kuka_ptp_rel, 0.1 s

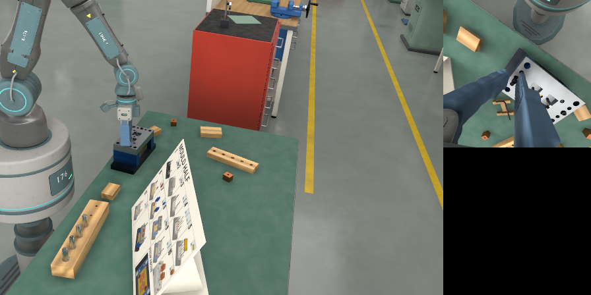R joints -20 12 138 -13 31 13, 367 92 109, 4 -10 -99, -30 95 -11, 16. Torso joints 195. Base. Camera 906 -1093 924, -14 83 -53, 97 23 11

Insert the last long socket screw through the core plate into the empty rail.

; hold
